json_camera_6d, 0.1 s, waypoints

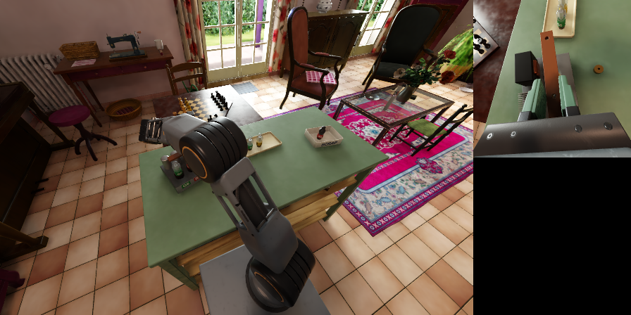R -164 -67 709, 58 8 81, 65 55 -52, 23. Base. Camera 652, 0 -69 -72
{"arm": {"position": [-0.164, -0.067, 0.709], "rotation": [0.489, -0.829, -0.271, 0.648, 0.553, -0.525], "gripper": 0.023}, "base": [0.000, 0.000, 0.000]}

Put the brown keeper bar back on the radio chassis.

{"arm": {"position": [-0.164, -0.066, 0.711], "rotation": [0.491, -0.827, -0.274, 0.654, 0.558, -0.511], "gripper": 0.000}, "base": [0.000, 0.000, 0.000]}
